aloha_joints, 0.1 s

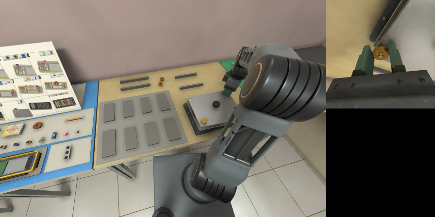R joints 28 13 105 0 62 101, 432 -198 80, 0 0 -100, -78 63 -1, 32. Torso joints 385. Base. Head -4 54. Camera 12 161 548, 58 -4 -81, -7 -100 0
[0.490, 0.226, 1.827, -0.002, 1.083, 1.764, 0.34, 0.385, 0.000, 0.000, 0.000, -0.072, 0.950]

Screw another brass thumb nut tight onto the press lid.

[0.490, 0.226, 1.827, -0.001, 1.082, 1.759, 0.48, 0.385, 0.000, 0.000, 0.000, -0.072, 0.950]
